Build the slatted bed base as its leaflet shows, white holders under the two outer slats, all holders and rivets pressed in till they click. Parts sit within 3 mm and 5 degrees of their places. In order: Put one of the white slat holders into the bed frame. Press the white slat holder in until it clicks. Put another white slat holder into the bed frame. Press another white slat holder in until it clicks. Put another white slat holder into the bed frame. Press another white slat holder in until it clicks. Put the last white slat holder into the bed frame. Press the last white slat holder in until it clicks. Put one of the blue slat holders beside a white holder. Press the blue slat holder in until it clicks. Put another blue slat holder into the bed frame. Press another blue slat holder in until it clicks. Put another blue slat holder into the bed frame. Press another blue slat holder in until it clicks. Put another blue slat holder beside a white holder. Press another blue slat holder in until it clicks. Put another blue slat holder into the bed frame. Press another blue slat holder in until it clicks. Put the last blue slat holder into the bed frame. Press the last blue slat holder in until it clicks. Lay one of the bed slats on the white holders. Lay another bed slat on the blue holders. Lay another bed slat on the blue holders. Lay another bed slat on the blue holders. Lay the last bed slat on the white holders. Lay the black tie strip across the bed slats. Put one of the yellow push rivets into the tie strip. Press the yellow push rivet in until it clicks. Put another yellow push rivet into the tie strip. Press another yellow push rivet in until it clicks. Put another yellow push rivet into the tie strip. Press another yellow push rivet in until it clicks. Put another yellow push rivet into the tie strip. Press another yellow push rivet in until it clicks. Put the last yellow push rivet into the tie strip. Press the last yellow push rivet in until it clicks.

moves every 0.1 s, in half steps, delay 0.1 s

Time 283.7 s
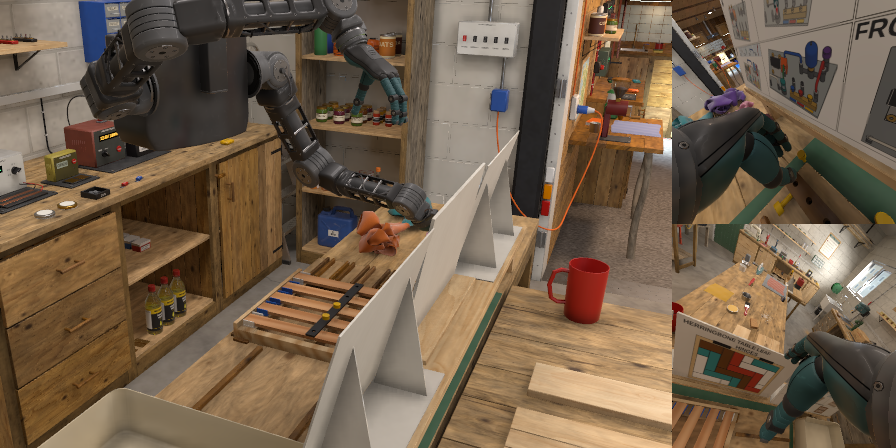C521 R521570589500600501577500436096t515488623i521606624m504606625r487607622e417530571 L583693691518597484430502428025t515473624i524433625m506433625r490460566e486642740

L525532505
L523540496
L516538493500500500500
L510526494
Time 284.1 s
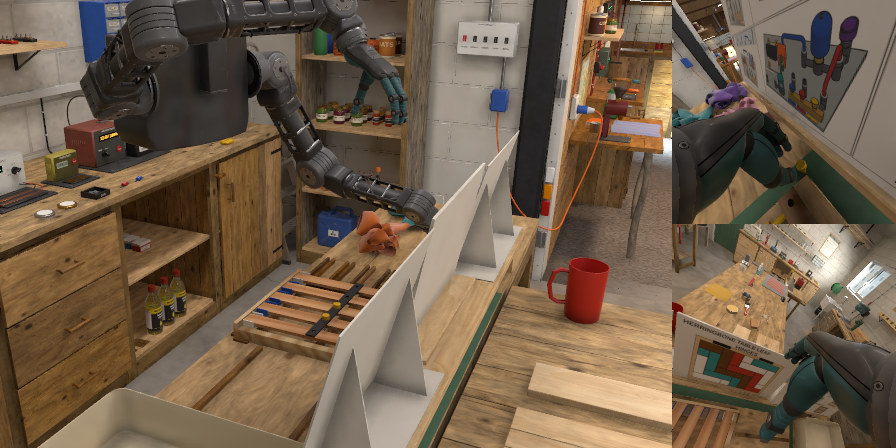C521 R521570589500600501577500436096t515488623i521606624m504606625r487607622e417530571 L589699693519597484434501425025t515473624i524433625m506433625r490460566e489642735

L505514496
hold
L500500500
hold
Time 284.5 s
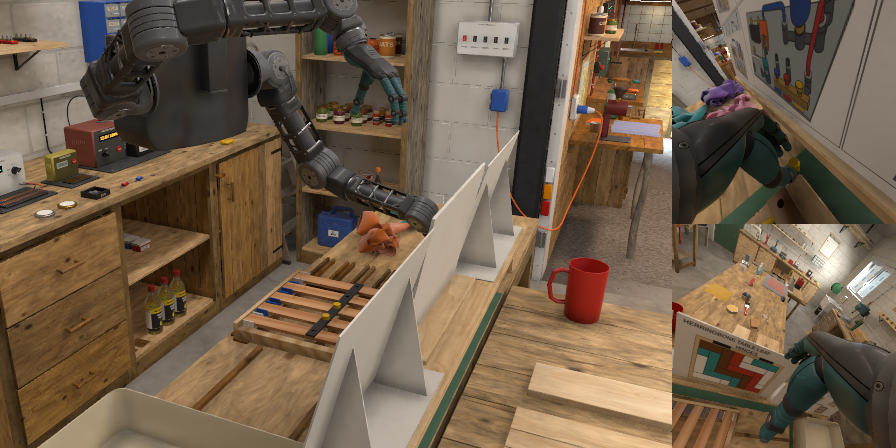C521 R521570589500600501577500436096t515488623i521606624m504606625r487607622e417530571 L590703692520597484434501424025t515473624i524433625m506433625r490460566e490642733

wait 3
L505512498
L509522496500498500500
L508524493
L506518494
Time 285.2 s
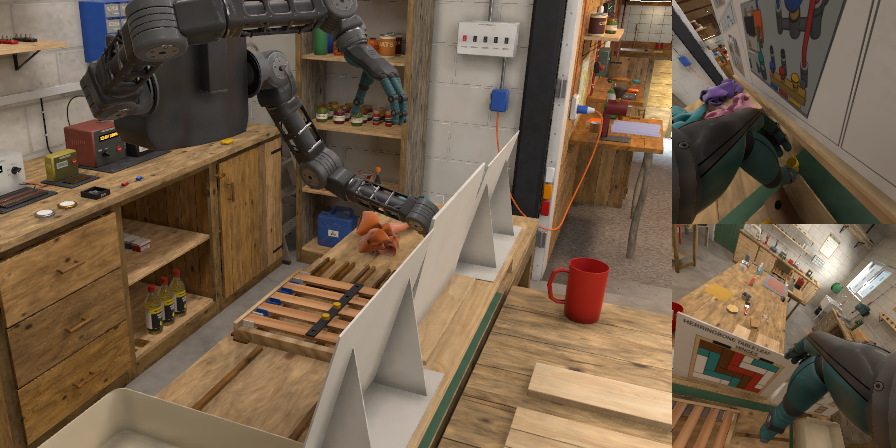C521 R521570589500600501577500436096t515488623i521606624m504606625r487607622e417530571 L591705692519597485435501424025t515473624i524433625m506433625r490460566e491641731

L501512498
hold
hold
Lt500495500i500505500m500504500
